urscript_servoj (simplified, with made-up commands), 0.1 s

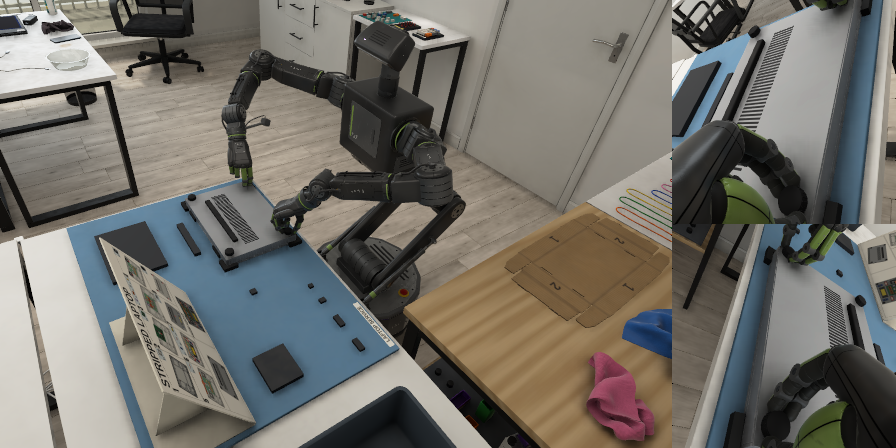R joints 105 51 -113 102 117 -44 -34, 472 -146 56, 1 -1 -100, 29 96 0, 19, tips 15 29 124, 24 62 125, 6 63 125, -10 41 58, -21 41 52. L joints 112 52 -121 113 91 -36 11, 470 149 56, 0 0 -100, -65 76 0, 19, tips 15 -30 124, 24 -64 126, 6 -63 126, -10 -40 60, -21 -40 55. Torso joints 258. Base. Camera 983 1070 954, -46 -62 -64, -83 55 7
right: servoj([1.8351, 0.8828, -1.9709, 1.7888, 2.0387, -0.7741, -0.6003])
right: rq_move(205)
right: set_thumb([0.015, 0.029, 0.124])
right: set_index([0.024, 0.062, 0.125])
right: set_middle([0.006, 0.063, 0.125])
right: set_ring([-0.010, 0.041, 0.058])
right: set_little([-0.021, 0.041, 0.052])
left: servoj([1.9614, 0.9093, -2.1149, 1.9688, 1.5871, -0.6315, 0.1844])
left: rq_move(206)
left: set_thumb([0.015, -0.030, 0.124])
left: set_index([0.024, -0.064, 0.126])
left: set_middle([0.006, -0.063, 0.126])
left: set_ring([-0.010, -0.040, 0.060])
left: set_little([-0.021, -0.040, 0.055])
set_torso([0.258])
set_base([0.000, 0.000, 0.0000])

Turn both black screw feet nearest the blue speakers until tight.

right: servoj([1.9722, 0.8807, -2.1354, 1.8983, 1.8237, -0.6209, -0.1537])
right: rq_move(245)
right: set_thumb([0.016, 0.041, 0.121])
right: set_index([0.022, 0.055, 0.123])
right: set_middle([0.006, 0.058, 0.123])
right: set_ring([-0.011, 0.042, 0.057])
left: servoj([1.8814, 0.9123, -2.0200, 1.8595, 1.9150, -0.7051, -0.3439])
left: rq_move(245)
left: set_thumb([0.015, -0.040, 0.121])
left: set_index([0.023, -0.057, 0.124])
left: set_middle([0.006, -0.055, 0.123])
left: set_ring([-0.010, -0.041, 0.058])
left: set_little([-0.021, -0.040, 0.053])
set_torso([0.256])
set_base([0.000, 0.000, -0.0001])
